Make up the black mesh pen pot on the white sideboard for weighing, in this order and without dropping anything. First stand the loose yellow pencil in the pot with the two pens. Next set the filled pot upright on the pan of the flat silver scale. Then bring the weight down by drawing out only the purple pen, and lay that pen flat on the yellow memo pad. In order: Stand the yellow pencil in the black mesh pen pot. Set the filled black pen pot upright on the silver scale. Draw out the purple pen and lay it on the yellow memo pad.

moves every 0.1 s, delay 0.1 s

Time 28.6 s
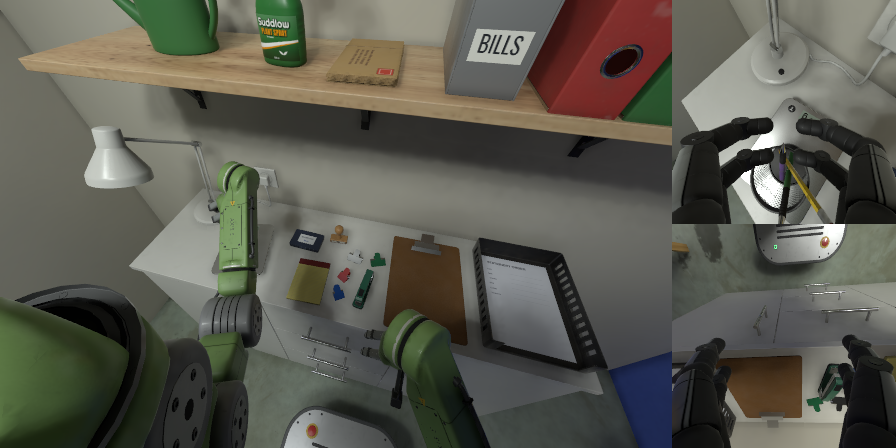C548 R535656291511597521405504530126t518426647i518574647m482574647r482426647e558629214 L417647391458582538584519551021t519519630i518482630m482482630r482518630e451622295

L497511499
L498509499
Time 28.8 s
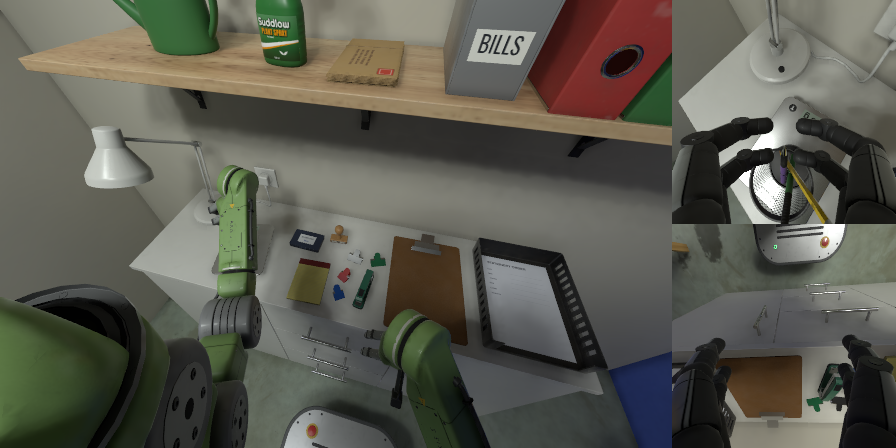C548 R535656291511597521405504530126t518426647i518574647m482574647r482426647e558629214 L416650391458583538584519550021t519519630i518482630m482482630r482518630e451623294

L499505499
hold
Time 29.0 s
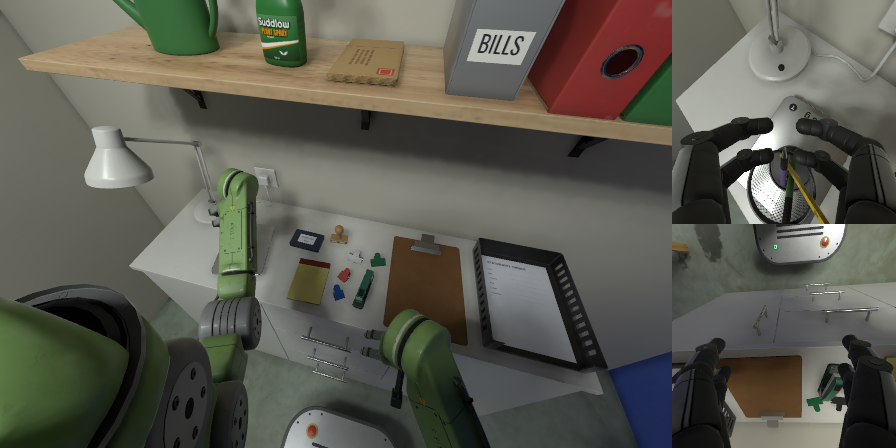C548 R535656291511597521405504530126t518426647i518574647m482574647r482426647e558629214 L416652391458583538584519550021t519519630i518482630m482482630r482518630e451623294

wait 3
Lt500497500i500503500m500502500r500498500
Lt500495500i500505500m500505500r500496500
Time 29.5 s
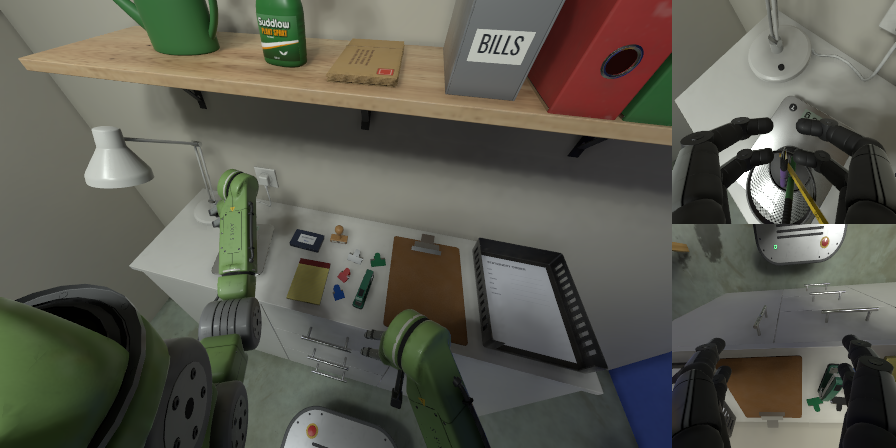C548 R535656291511597521405504530126t518426647i518574647m482574647r482426647e558629214 L416652391458583538584519550020t519518630i518482630m482482630r482518630e451623294

Lt500495500
Lt500496500i500505500m500505500r500496500
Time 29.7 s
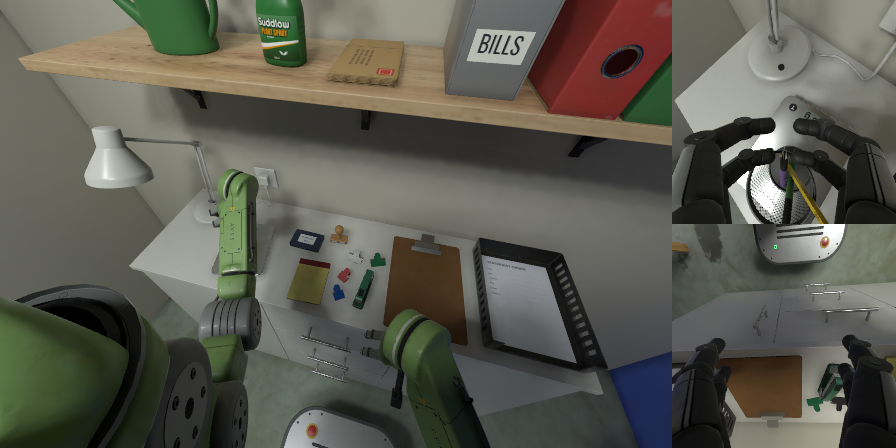C548 R535656291511597521405504530126t518426647i518574647m482574647r482426647e558629214 L416652391458583538584519550013t519515630i518485630m482485630r482515630e451623294

Lt500497500i500505500m500505500r500496500
Lt500497500i500505500m500505500r500496500
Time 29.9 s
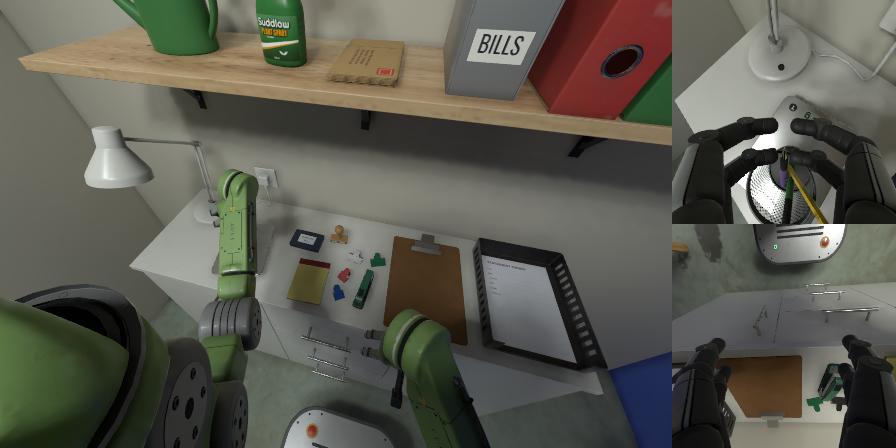C548 R535656291511597521405504530126t518426647i518574647m482574647r482426647e558629214 L416652391458583538584519550009t519513630i518488630m482488630r482513630e451623294

Lt500497500i500505500m500505500r500496500
Lt500496500i500505500m500505500r500496500
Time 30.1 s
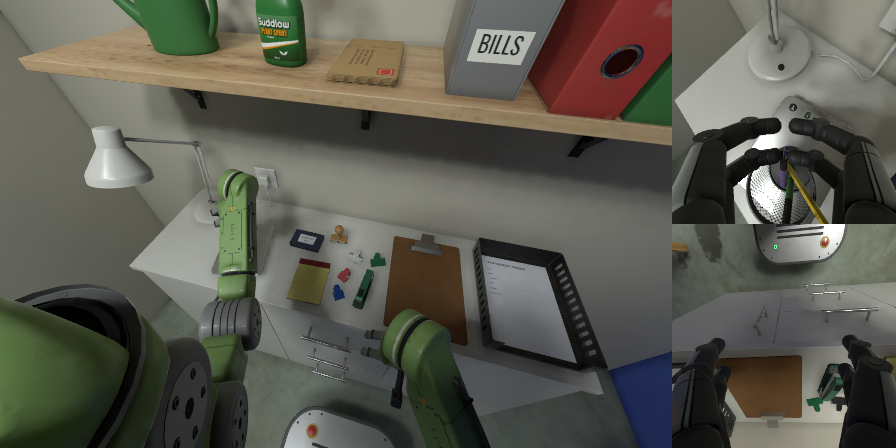C548 R535656291511597521405504530126t518426647i518574647m482574647r482426647e558629214 L416652391458583538584519550004t519511631i518491630m482490631r482511630e451623294

Lt500496500i500505500m500499500r500501500
Lt500496500m500499500r500501500
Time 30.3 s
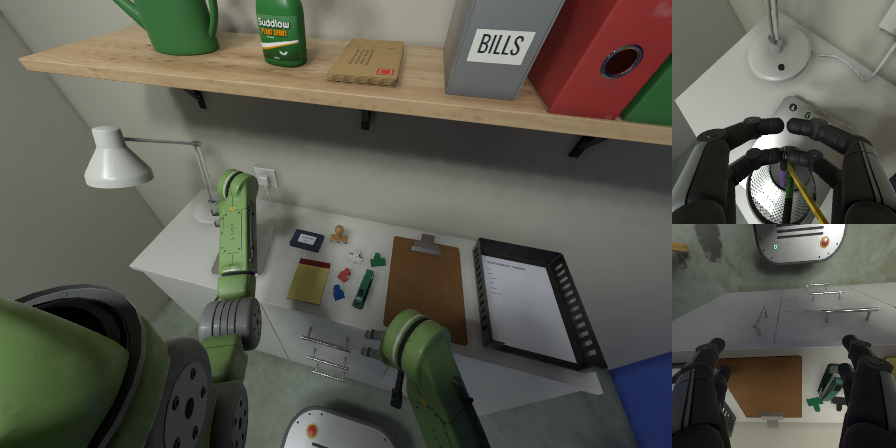C548 R535656291511597521405504530126t518426647i518574647m482574647r482426647e558629214 L416651391458583538584519550000t519508631i518494631m482491631r482511631e451623294

Lt500496500
Lt500500499i500502498m500504498r500496499
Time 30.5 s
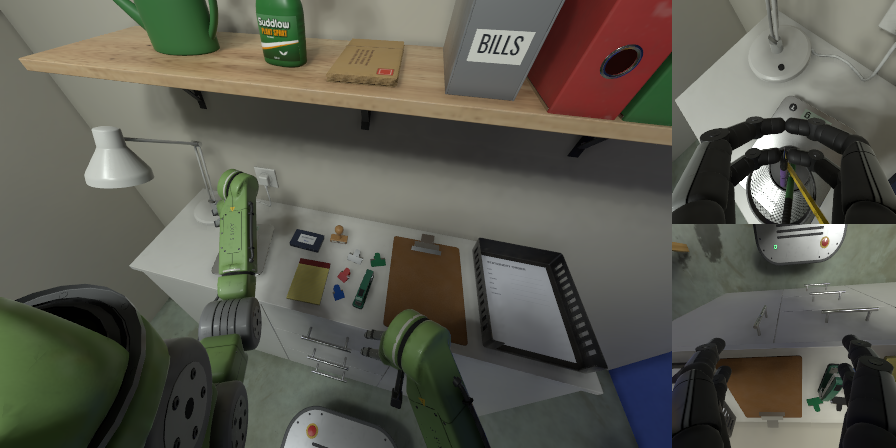C548 R535656291511597521405504530126t518426647i518574647m482574647r482426647e558629214 L416652391458583538584519550000t519507631i518494631m482490631r482512631e451623294

Lt500500498i500503497m500505498r500496498
Lt500499498i500504497m500506498r500495498
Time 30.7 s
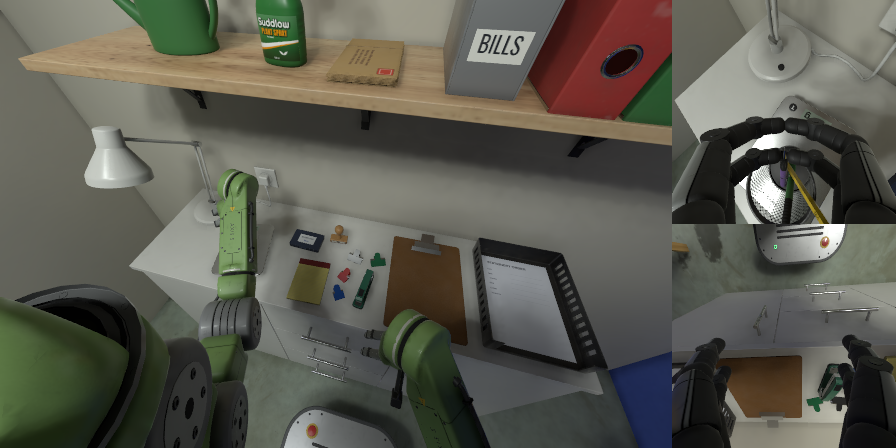C548 R535656291511597521405504530126t518426647i518574647m482574647r482426647e558629214 L416652391458583538584519550000t519508630i518494630m482491631r482511630e451623294

hold
L500497500i500503499
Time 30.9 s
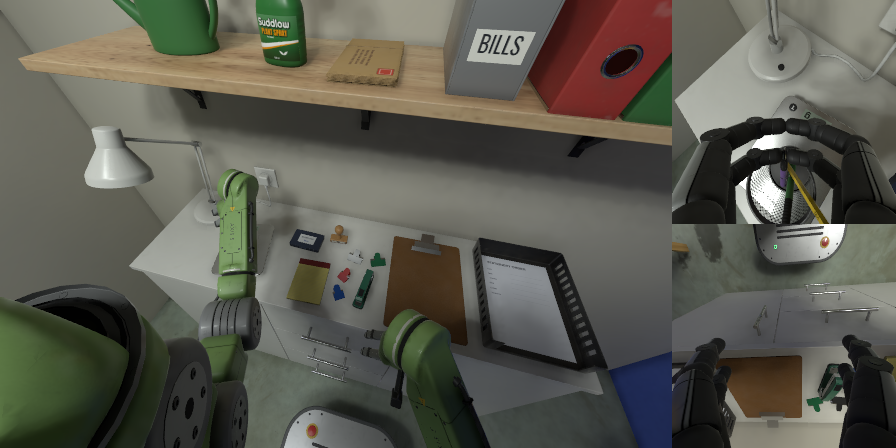C548 R535656291511597521405504530126t518426647i518574647m482574647r482426647e558629214 L416652391458583538584519550000t519508630i518495630m482492631r482511630e451623294

L499490505m500504498
L497480512
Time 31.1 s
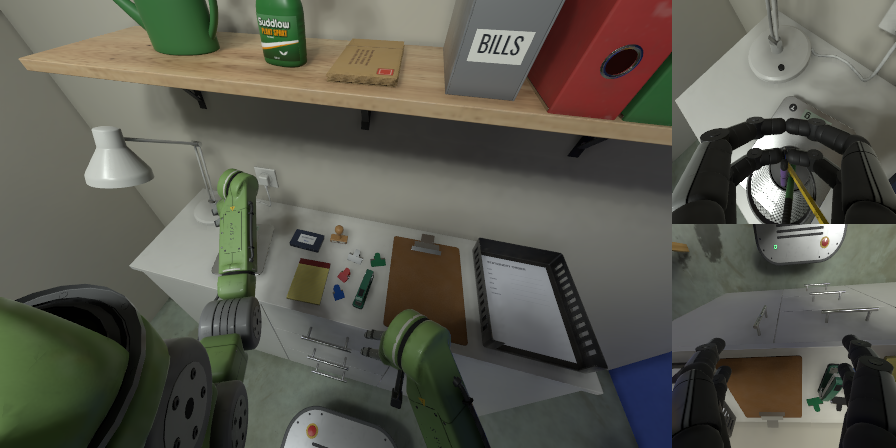C548 R535656291511597521405504530126t518426647i518574647m482574647r482426647e558629214 L416650392458583538584519550000t519508630i518495630m482492631r482511631e451622295

L496471518
L495466521
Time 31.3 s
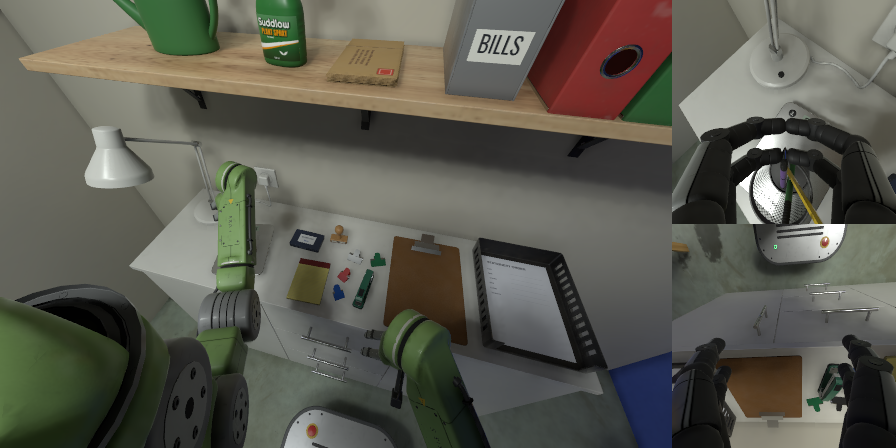C548 R535656291511597521405504530126t518426647i518574647m482574647r482426647e558629214 L415645396458583538584519550000t519508630i518495630m482492631r482511631e450619300

L495464522
L495464521
